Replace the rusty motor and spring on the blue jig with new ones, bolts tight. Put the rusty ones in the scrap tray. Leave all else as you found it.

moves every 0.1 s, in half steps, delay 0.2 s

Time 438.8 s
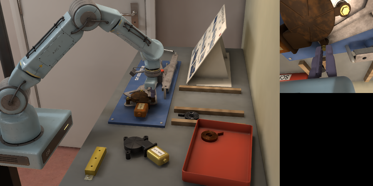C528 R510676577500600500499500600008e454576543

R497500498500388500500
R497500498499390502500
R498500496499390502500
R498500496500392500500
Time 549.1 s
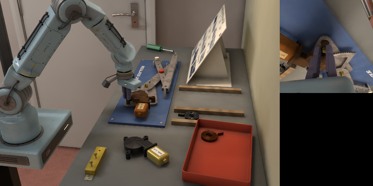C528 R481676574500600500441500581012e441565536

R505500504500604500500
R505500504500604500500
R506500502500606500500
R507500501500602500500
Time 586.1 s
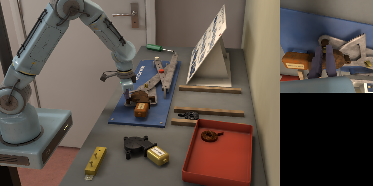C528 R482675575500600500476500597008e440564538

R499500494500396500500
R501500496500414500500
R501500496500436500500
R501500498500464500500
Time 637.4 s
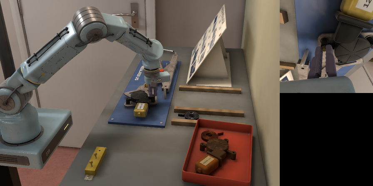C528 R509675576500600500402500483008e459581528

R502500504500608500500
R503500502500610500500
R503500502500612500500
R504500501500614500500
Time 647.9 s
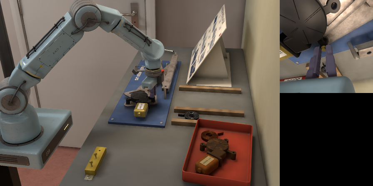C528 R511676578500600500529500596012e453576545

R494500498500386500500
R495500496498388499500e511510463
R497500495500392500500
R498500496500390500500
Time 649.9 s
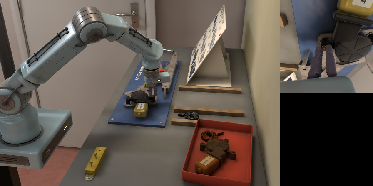C528 R509676576500600500401500489009e459581529

R503502502500610500500
R503502502500614500500
R504502501500612500500
R503502500500612500500
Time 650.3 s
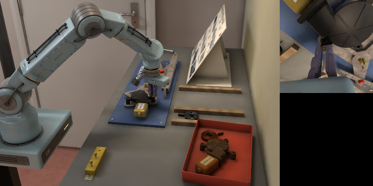C528 R509676577500600500425500566009e457579535

R503502500500614500500
R504502498500614500500
R502502497500616500500
R502502497500616500500e489496530
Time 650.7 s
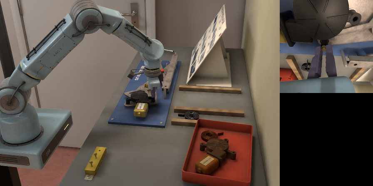C528 R510676577499600500501500600009e454577542

R502502497500618500500
R501502496500604500500
R500502497500558500500
R498502499500518500510
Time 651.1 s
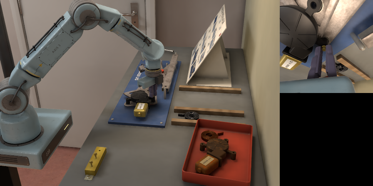C528 R511676577500600500578500562009e452576549

R498502499500500500503
R499502502500484500500
R498500503500440500500
R498500506500402500500
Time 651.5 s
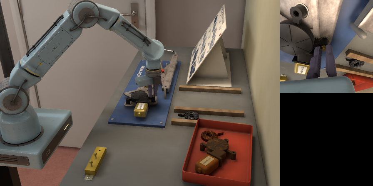C528 R511676577500600500592500540013e451576552

R496500505500386500500
R496500505498384499500
R496500502498384499500
R494500501500386500500e514506460
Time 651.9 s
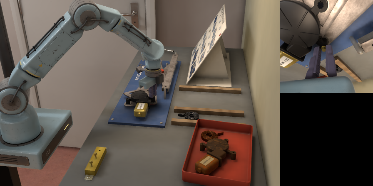C528 R511676578500600501551500586012e453576547

R494500498500386500500
R495500496500386500500
R494500498500388500500
R495500496500390500500
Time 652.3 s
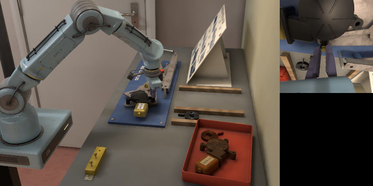C528 R510676577500600500457500590012e456578537

R498500496498390499500
R499500494498390499500
R499500494500392500500
R502500494500398500500e514518465
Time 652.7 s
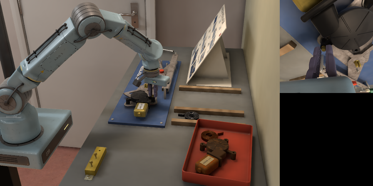C528 R509676577500600500408500538012e457579532

R502502497500424500500
R503502500500458500488
R502500501500482500500
R502500501500494500500
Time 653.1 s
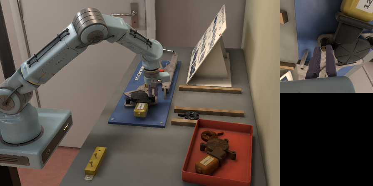C528 R509676576500600500407500464012e460583526

hold
hold
hold
hold
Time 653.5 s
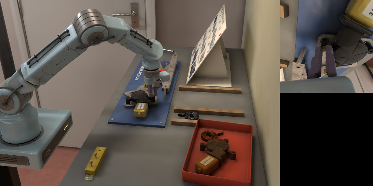C528 R509676576500600500409500459009e460583526

hold
R500500503500544500500
R500500503500588500500
R502500504500604500500
R502500504501606498500
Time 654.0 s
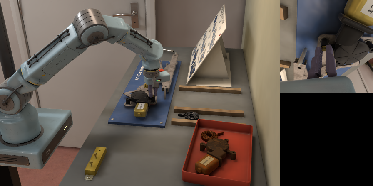C528 R509676576500600500402500480009e459582528

R502500504501608498500
R503500502501610498500
R503500502500612500500
R504500501500614500500
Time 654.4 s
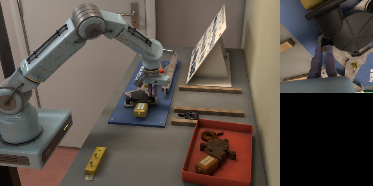C528 R509676577500600500418500558009e457579535

R504500501501612498500e490494525
R506500499501612498500
R504500498500614500500
R504500498500616500500
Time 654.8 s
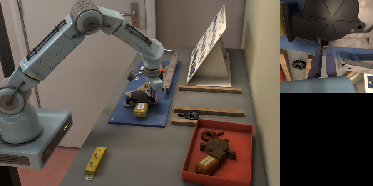C528 R510676577499600500479500598009e455577540

R502502497500616500500
R502502497500618500500
R501500496500604500500
R500500497500560500500
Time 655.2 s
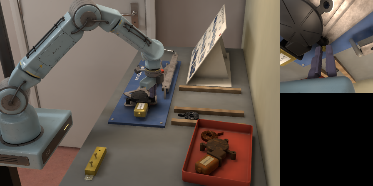C528 R511676577500600500562500579009e452576548

R498500499500518500510
R498500499500502500503
R498500499500484500500
R498500503500440500500
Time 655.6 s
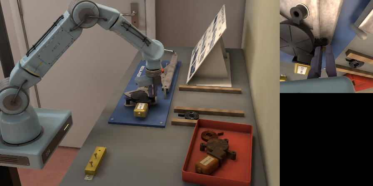C528 R511676577500600500592500540011e451576552

R498500506500402500500
R496500505500388500500e515504461
R496500502500384500500
R494500501500384500500
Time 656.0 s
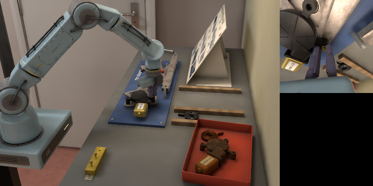C528 R511676577500600500569500573012e452576549

R493502502498386499500
R494500501498386499500
R496500499500386500500
R495500496500388500500
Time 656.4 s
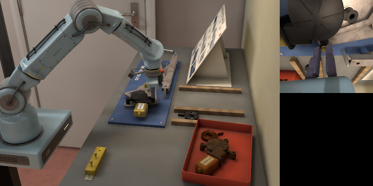C528 R510676578500600500477500597012e455577539

R497500495500390500500
R497500495500390500500e513514464
R499502494500392500500
R499500494500392500500
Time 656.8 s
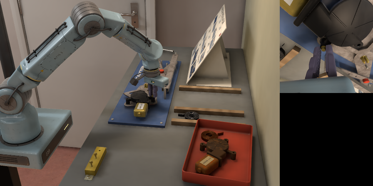C528 R509676577500600500417500556012e457579534

R501500496500398500500
R502500497500424500500
R503500500500458500488
R502500501500480500500
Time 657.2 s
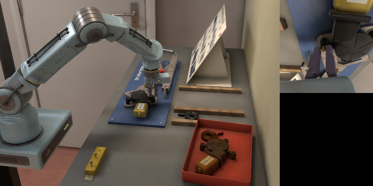C528 R509676576500600500404500472012e460582527

hold
hold
hold
hold
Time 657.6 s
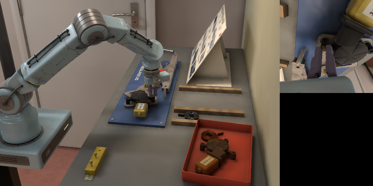C528 R509676576499600500409500459009e460583526

hold
hold
R502500501500540500500
R500500503500572500500e495492513
R500500503500554500500
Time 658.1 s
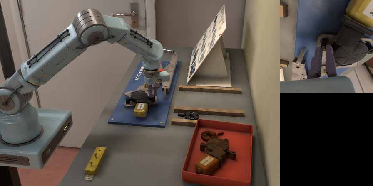C528 R509676576499600500407500463009e459582527

hold
hold
hold
R502500501500540500500
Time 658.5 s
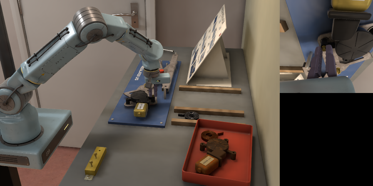C528 R509676576499600500400499493009e459582528

R500500503500572500500
R502500501500552500500
R502500501500518500500
hold
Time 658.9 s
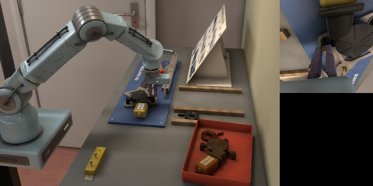C528 R509676577499600500402499520009e458581530

hold
R502500501500538500500
R502500501500570500500
R502500501500552500500
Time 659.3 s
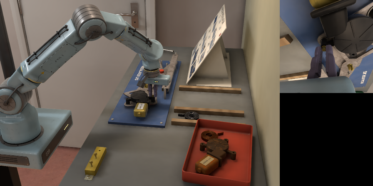C528 R509676577499600500405499531009e458580532

hold
hold
R501500498500500500500
R501500498500506500500
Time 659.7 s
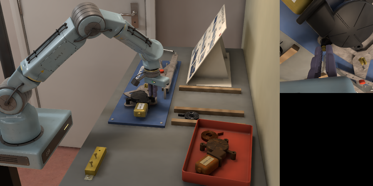C528 R509676577499600500419499559009e457579534

R503500500500538500500
R502500501500568500500
R503500500500550500500
R501500498500518500500
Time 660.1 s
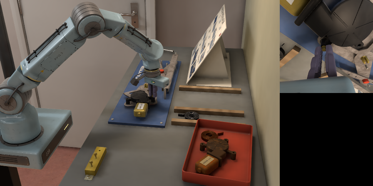C528 R509676577499600500427499568009e457579535

hold
hold
R503500500500540500500e499498504
R503500500500572500500
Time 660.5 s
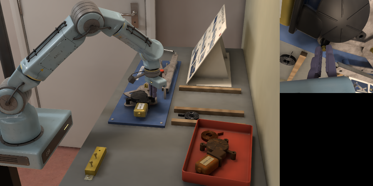C528 R510676577499600500444499583009e456578537

R503500500500552500500
hold
hold
hold
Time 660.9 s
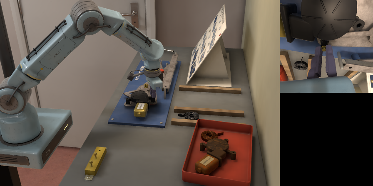C528 R510676578499600500475500597009e455578539

R501500498500540500500
R503500500500572500500
R501500498500552500500
hold
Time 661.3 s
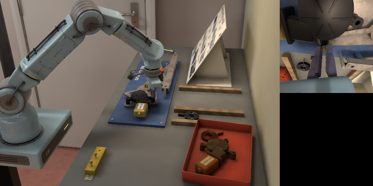C528 R510676578499600500488500599009e455577540

hold
hold
R501500498500538500500
R501500498500572500500
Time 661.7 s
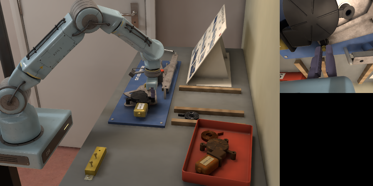C528 R510676578499600500511500599009e454577542

R501500498500554500500
hold
hold
hold
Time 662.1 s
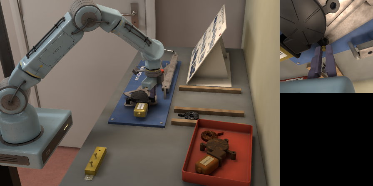C528 R511676577500600500543500590009e453576546

R500500497500538500500
R501500498500570500500
R500500497500552500500
R498500499500518500500
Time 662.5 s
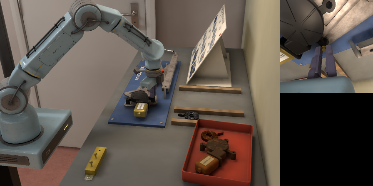C528 R511676577500600500554500584009e453576547

hold
R498500499
R498500499500506500500
R500500497500538500500
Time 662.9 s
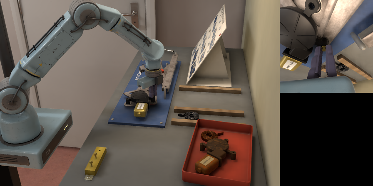C528 R511676577500600500572500569009e452576549

R500500497500566500500e495500513
R500500497500548500500
R498500499500518500500
hold
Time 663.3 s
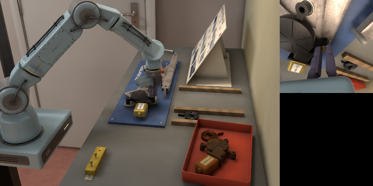C528 R511676577500600500588500547009e451576551

hold
R498500499500498500510
hold
R498500499500490500500
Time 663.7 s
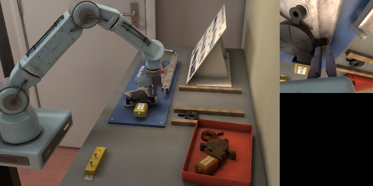C528 R511676577500600500592500540009e451576551

R498500503500450500500
R498500506500408500500
R498500503500388500493
R496500502500384500500
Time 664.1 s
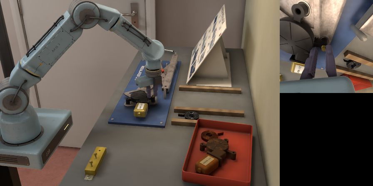C528 R511676577500600500584500554019e452576550

R495500503498384499500
R493500502498386499500
R494500501500386500500
R494500498500386500500
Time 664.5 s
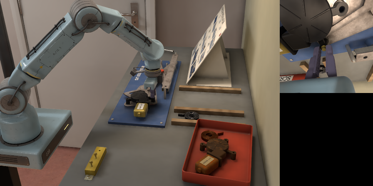C528 R511676578500600500514500599012e454577543

R495500496500388500500e514510463
R495500496500390500500
R498502496500392500500
R498500496498392499500
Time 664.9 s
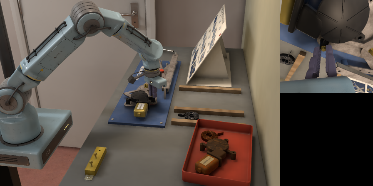C528 R509676577500600500433500574012e456578535

R499500494498392499500
R502500494500396500500
R502500497500416500500e511516473
R501500498500450500488
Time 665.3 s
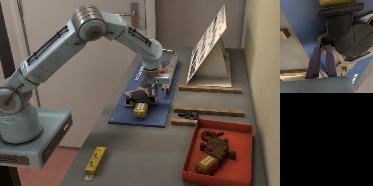C528 R509676576500600500400500492012e459582528

R501500498500478500500
R502500501
hold
hold
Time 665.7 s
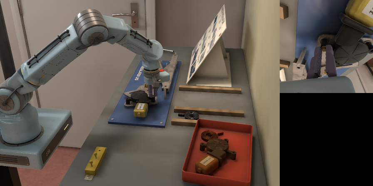C528 R509676576500600500408500460009e460583525

hold
hold
hold
R500500503502538501500
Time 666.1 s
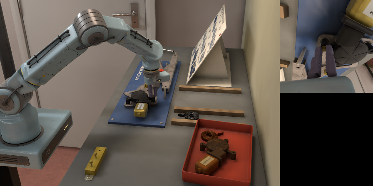C528 R509676576500600500408500460009e460583526

R500500503502570501500
R500500503500552500500
R502500501500520500500
hold
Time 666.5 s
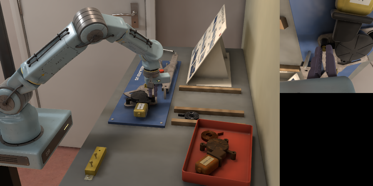C528 R509676576500600500401500489009e459582527

hold
R502500501501538498500
R502500504501570498500
R500500503500552500500
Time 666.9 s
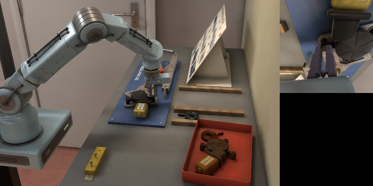C528 R509676576500600500400500505009e459581529

R502500501
hold
R502500501501500498500
hold
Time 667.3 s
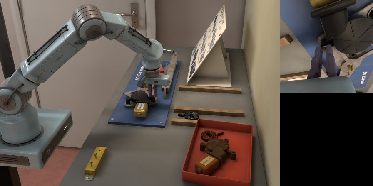C528 R509676577500600500404500528009e458580531

hold
R502500501501538498500
R503500502503570500500
R502500501501552498500
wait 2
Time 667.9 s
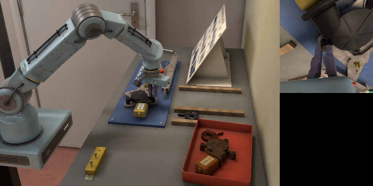C528 R509676577500600500417500556009e457579534

R501500498500500500500
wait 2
R502500501501538498500
R503500502501572498500e495494513
R502500501500552500500
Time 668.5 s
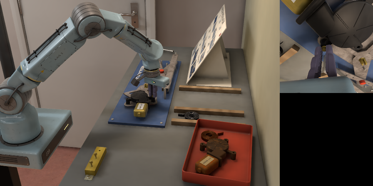C528 R509676577500600500422500562009e457579535

R503500500500518500500
hold
hold
R503500500500538500500
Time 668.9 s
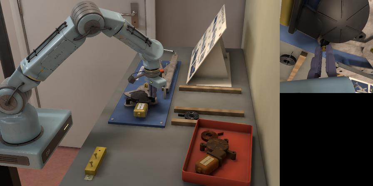C528 R510676577499600500444500583009e456579536

R503500500501570498500
R503500500501552498500
R501500498500518500500
hold
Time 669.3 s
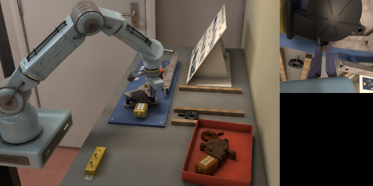C528 R510676577500600500473500596009e455578539

hold
R503500500500538500500
R503500500500572500500
R503500500500554500500
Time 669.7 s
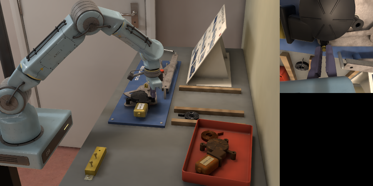C528 R510676577499600500476500597009e455578539

hold
hold
hold
R501500498500538500500
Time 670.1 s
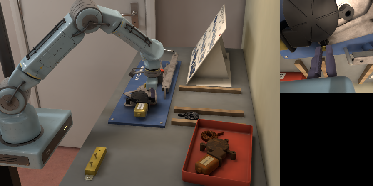C528 R510676578499600500511500599009e454577542

R502500497500570500500
R501500498500552500500
hold
hold
